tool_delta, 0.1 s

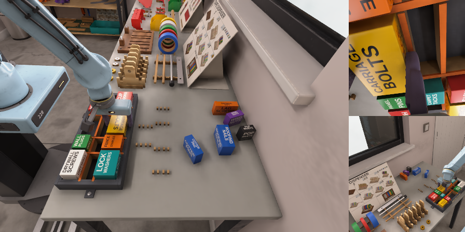R -187 455 392, 0 100 0, -100 0 -2, 61. Base. Camera 510, 4 73 69, 100 -6 0

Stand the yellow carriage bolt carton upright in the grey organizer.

R499502480500500500500
